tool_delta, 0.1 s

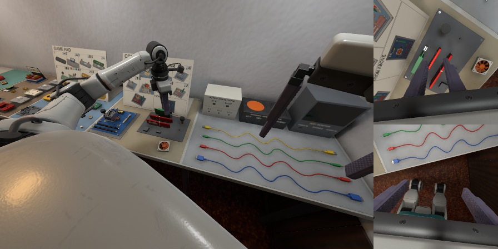R 220 198 129, 0 100 0, 79 0 -61, 128. L -106 402 485, 0 100 0, 38 0 -92, 36. Head 38 46. Camera 495, 0 73 69, 100 0 0

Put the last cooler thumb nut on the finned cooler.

R500500500500500500500 L549526507500500472500 E499500
